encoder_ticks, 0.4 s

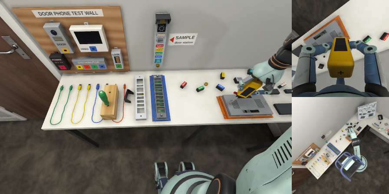R joints 35 16 103 7 54 -70, 378 -262 199, 1 0 -100, 85 52 1, 40, tips 0 -29 145, 26 15 145, -21 13 145. Torso joints 249. Base. Camera 42 210 682, 52 -1 -85, -1 -100 0
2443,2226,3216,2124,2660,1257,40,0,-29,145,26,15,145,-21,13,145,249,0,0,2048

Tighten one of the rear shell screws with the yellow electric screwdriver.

2442,2231,3217,2124,2656,1257,25,1,1,130,-7,-12,120,1,-1,133,249,0,0,2048
